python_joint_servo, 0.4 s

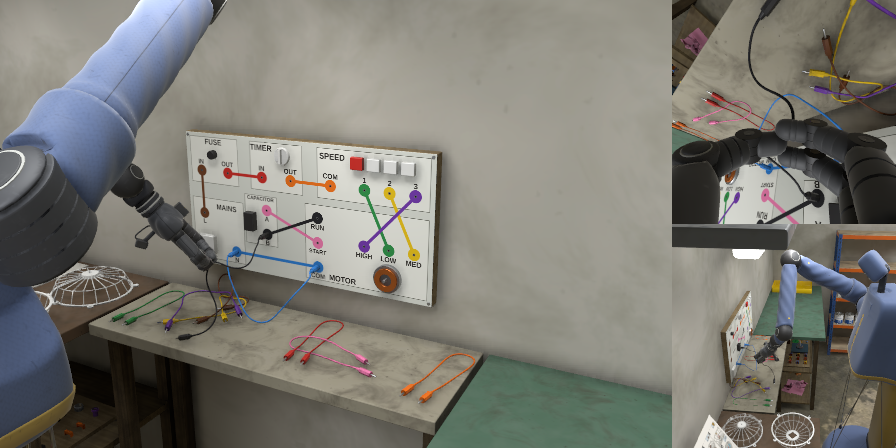R joints 121 -12 -129 108 -76 4 151, 709 44 985, 42 -46 -78, 68 73 -7, 0, tips 0 -9 159, 15 1 159, -15 5 161. Torso joints 700. Base. Camera -398 -933 1526, 83 48 -29, 50 -87 -1
arm.servo_j([2.119, -0.202, -2.244, 1.880, -1.332, 0.072, 2.631])
arm.gripper.move(0.000)
arm.move_thumb(0.000, -0.009, 0.159)
arm.move_index(0.015, 0.001, 0.159)
arm.move_middle(-0.015, 0.005, 0.161)
torso.move(0.700)
base.move(0.000, 0.000, 0.000)

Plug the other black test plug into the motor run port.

arm.servo_j([2.057, -0.248, -2.269, 1.809, -1.332, 0.073, 2.652])
arm.move_thumb(0.000, -0.002, 0.155)
arm.move_index(0.015, -0.001, 0.157)
arm.move_middle(-0.015, -0.002, 0.158)
